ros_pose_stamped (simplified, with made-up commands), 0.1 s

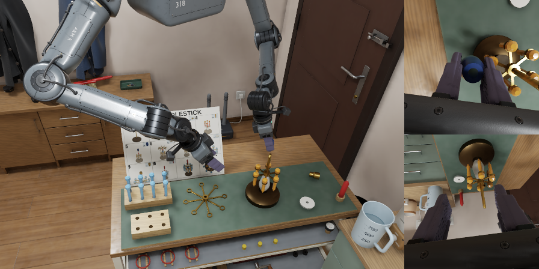R 349 -146 299, 21 58 -79, -94 34 0, 60. L 360 145 213, 25 21 -95, 66 -75 1, 28. Base. Camera 881 -688 1016, -58 52 -63, 66 75 2
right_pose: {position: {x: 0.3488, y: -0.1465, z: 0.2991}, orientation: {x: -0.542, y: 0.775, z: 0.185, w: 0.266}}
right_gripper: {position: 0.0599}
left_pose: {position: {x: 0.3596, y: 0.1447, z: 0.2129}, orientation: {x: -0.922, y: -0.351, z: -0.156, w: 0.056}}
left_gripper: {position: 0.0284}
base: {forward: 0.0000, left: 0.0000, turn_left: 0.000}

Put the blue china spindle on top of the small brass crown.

right_pose: {position: {x: 0.3486, y: -0.1466, z: 0.2990}, orientation: {x: -0.542, y: 0.775, z: 0.184, w: 0.266}}
left_pose: {position: {x: 0.3772, y: 0.1219, z: 0.2677}, orientation: {x: -0.895, y: -0.414, z: -0.151, w: 0.071}}
left_gripper: {position: 0.0185}
base: {forward: 0.0000, left: 0.0003, turn_left: 0.000}
